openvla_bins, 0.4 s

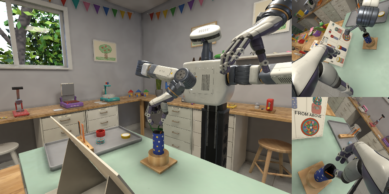R 45 109 658, -6 99 16, -98 -9 19, 23, tips 15 28 124, 25 65 125, 6 66 125, -10 41 60, -22 41 55. L 288 -81 441, 2 99 13, 100 -1 -9, 96, tips 15 12 123, 21 -106 124, 4 -106 125, -13 -107 122, -28 -104 102. Base. Camera 389, -2 -99 -14

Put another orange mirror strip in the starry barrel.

63 122 155 127 95 120 58 128 128 128 127 128 128 128 128 128 128 128 130 128 128 130 128 128 128 128 128 128 255 128 128 128 128 128 128 128 128 128 128 128 128 128 128 128 128 128 128
